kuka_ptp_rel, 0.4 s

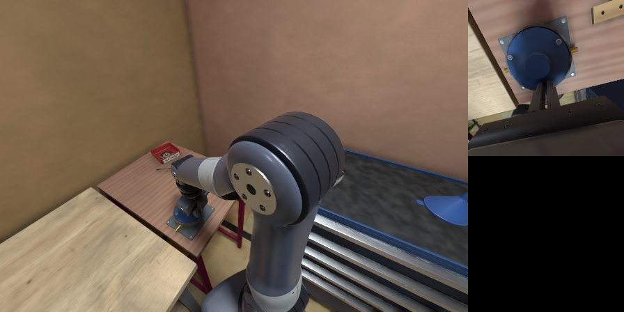R joints -20 15 107 -1 58 -18, 376 113 67, 1 -1 -100, 61 -79 1, 8. Torso joints 476. Base. Camera 19 120 612, 71 -30 -64, -39 -92 0

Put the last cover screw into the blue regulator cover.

PTP_REL {A1 0.07, A2 -0.24, A3 0.30, A4 0.28, A5 -0.30, A6 -0.21}
GRIP(20.5)
